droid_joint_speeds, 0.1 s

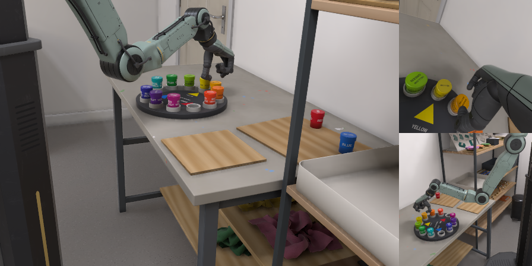R joints 7 23 89 -6 -75 10, 726 -81 884, 1 0 -100, 96 -29 1, 31, tips 21 21 130, 22 91 132, 8 52 89, -13 49 79. Torso joints 664. Base. Camera -563 -766 1273, 80 46 -39, 51 -86 3

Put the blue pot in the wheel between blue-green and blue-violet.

[0.39, -0.10, 0.18, 0.02, -0.10, -0.12, 0.73, 0.000, 0.000, 0.000, 0.000, 0.000, 0.000, 0.000, 0.000, 0.000, 0.000, 0.000, 0.000, 0.000, 0.000, 0.000, 0.00]
